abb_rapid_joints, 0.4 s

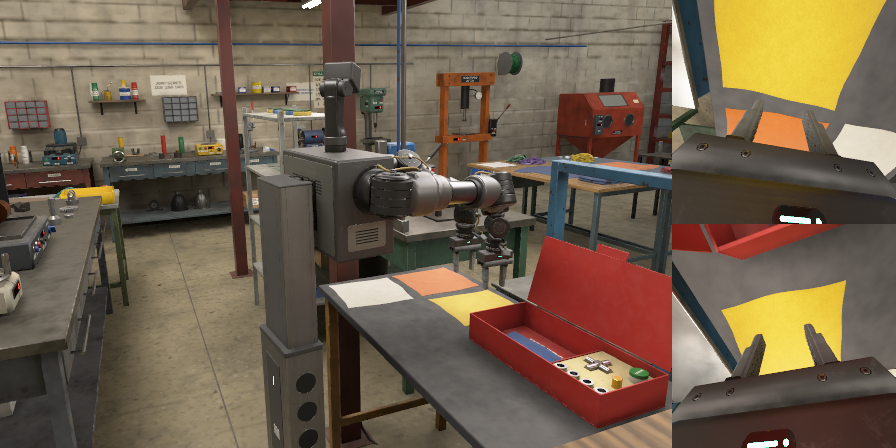R joints 86 -1 -114 55 -68 10 67, 608 -70 120, 0 0 -100, -99 14 0, 55. L joints 90 0 -128 52 -58 22 -130, 637 117 119, 0 0 -100, -99 15 0, 55. Torso joints 856. Base. Camera -631 -1328 773, 44 86 -25, 89 -46 -3
T_ROB_R: MoveAbsJ [86.3,-1.0,-113.6,55.3,-68.1,10.0,67.3], vmax, fine, tool0;
T_ROB_R: g_MoveTo 55.2;
T_ROB_L: MoveAbsJ [89.7,-0.4,-127.7,52.2,-58.4,22.1,-129.8], vmax, fine, tool0;
T_ROB_L: g_MoveTo 55.4;
Set_torso [855.6];
Set_base [0.0,0.0,0.0];

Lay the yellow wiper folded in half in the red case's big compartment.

T_ROB_R: MoveAbsJ [86.1,-1.1,-113.9,55.0,-67.8,10.0,67.2], vmax, fine, tool0;
T_ROB_L: MoveAbsJ [89.5,-0.5,-127.7,51.8,-58.5,22.0,-130.0], vmax, fine, tool0;
Set_torso [807.5];
